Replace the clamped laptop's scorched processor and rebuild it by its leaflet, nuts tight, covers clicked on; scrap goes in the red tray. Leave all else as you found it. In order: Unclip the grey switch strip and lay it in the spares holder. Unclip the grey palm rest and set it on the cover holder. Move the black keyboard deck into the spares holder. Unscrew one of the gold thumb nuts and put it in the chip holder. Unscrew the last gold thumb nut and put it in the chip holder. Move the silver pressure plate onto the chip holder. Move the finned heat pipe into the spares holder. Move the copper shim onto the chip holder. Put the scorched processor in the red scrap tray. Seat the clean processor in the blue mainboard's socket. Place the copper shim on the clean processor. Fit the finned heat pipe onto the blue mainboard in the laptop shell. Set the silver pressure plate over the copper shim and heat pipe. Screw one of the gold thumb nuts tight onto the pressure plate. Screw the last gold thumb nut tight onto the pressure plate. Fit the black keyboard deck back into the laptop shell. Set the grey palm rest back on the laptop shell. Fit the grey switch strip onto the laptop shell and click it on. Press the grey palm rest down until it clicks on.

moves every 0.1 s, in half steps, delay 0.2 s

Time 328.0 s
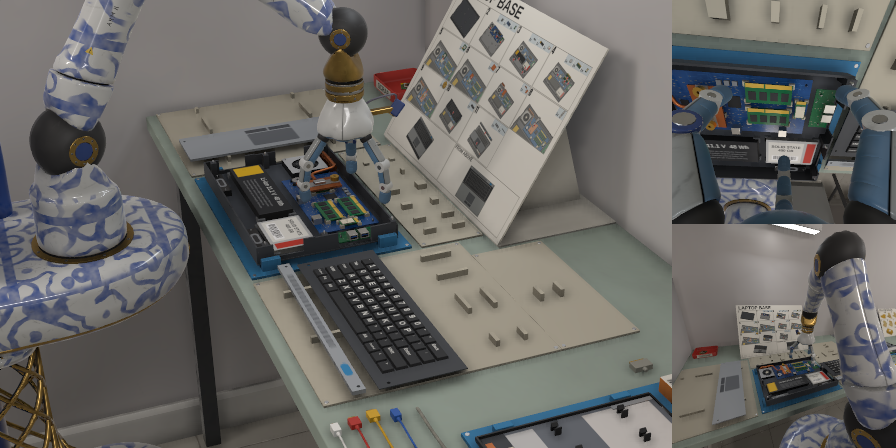C527 R492690654500600500488500401126t500429646i561536647m439536647e423588661

R511500438500448500500
R512502437500448500500
R514500437500448500500
R514500437500448500500
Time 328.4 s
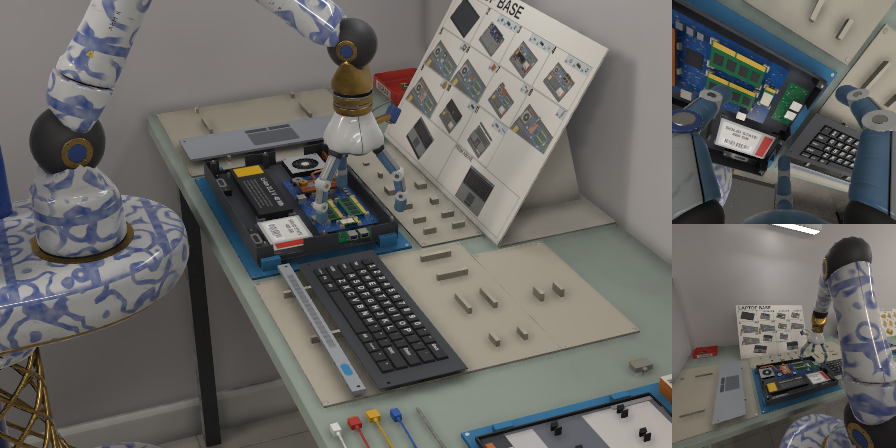C527 R496690639500600500531500405126t500429646i561536647m439536647e427589655

R513500439500450500500
R511500438500450500500
R512500437500448500500
R512502437500448500500
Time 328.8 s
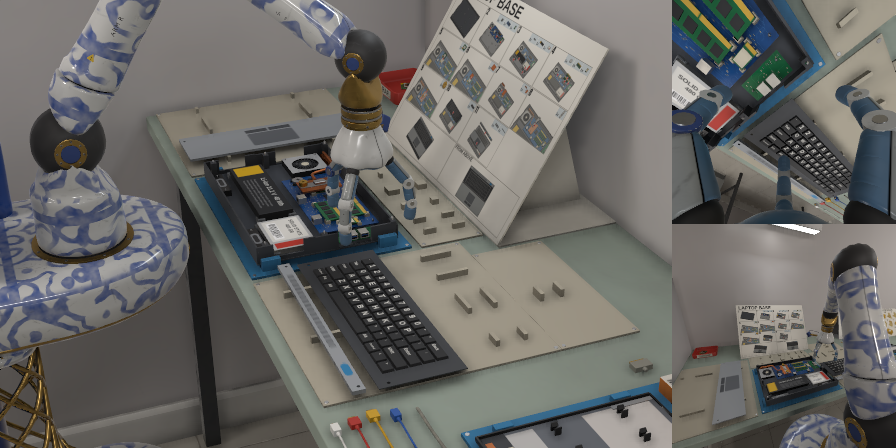C527 R498689627500600500561500421126t500429646i561536647m439536647e431590648

R513502439500450500500
R513500439500450500500
R512500437500448500500
R512500437501448498500
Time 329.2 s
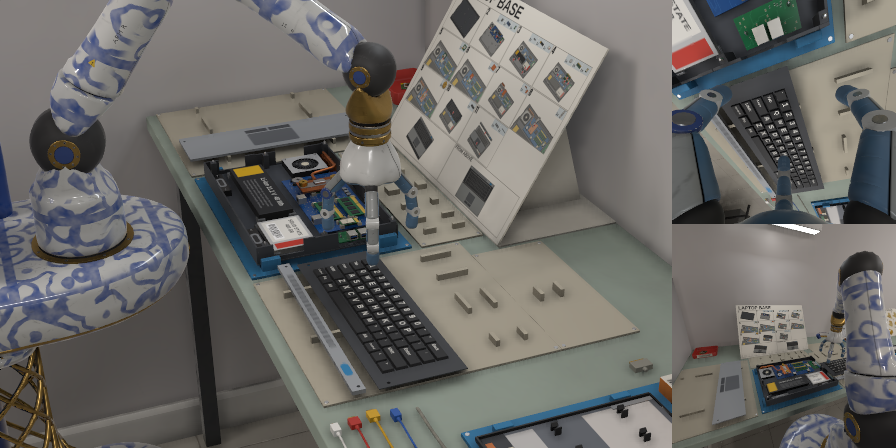C527 R501690614500600500587500450126t500429646i561536647m439536647e435593641

R513502439501448498500
R513500439500450500500e518518469
R511502438500450500500e518520469
R512508441501452498500
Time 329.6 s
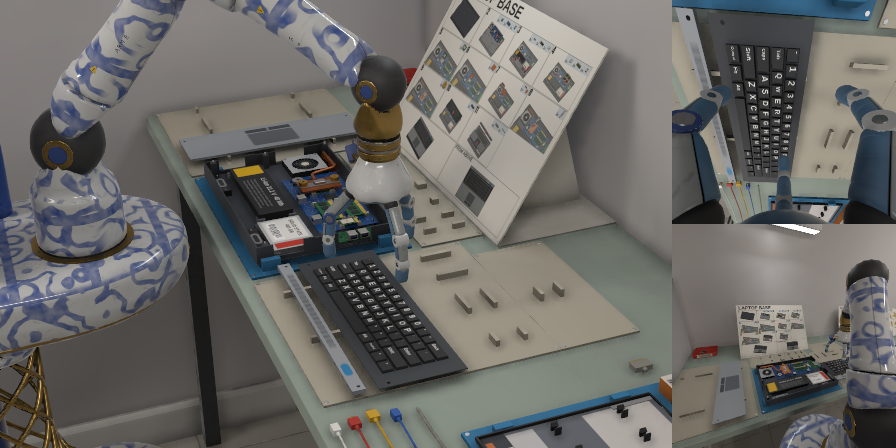C527 R503690600500600500599500486126t500429646i561536647m439536647e438596633

R509516446501456498500
R505524467498472499500
R502526487498488499500
R501516498
